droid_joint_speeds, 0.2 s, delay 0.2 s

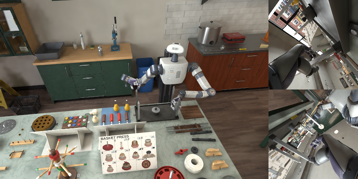R joints -30 19 84 122 133 -92 -141, 249 -461 201, 100 2 0, -2 100 -2, 36, tips 15 21 124, 24 72 125, 6 72 125, -10 40 66, -21 39 59. L joints 54 24 -84 119 -29 -53 -8, 534 -80 130, 100 -2 1, 2 100 -1, 37, tips 15 -21 124, 24 -72 126, 7 -73 125, -10 -40 63, -22 -39 59. Torso joints 619. Base. Camera 1623 -580 1274, -78 6 -62, 10 99 -3

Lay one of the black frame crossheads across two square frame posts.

[0.00, 0.00, 0.00, 0.00, 0.00, 0.00, 0.00, 0.63, 0.000, 0.000, 0.000, 0.000, 0.000, 0.000, 0.000, 0.000, 0.000, 0.000, 0.000, 0.000, 0.000, 0.000, 0.000, -0.02, 0.06, -0.04, 0.26, 0.15, -0.22, -0.14, 0.62, 0.000, 0.000, 0.000, 0.000, 0.000, 0.000, 0.000, 0.000, 0.000, 0.000, 0.000, 0.006, 0.000, 0.000, 0.000, 0.000, 0.000, 0.000, 0.00]
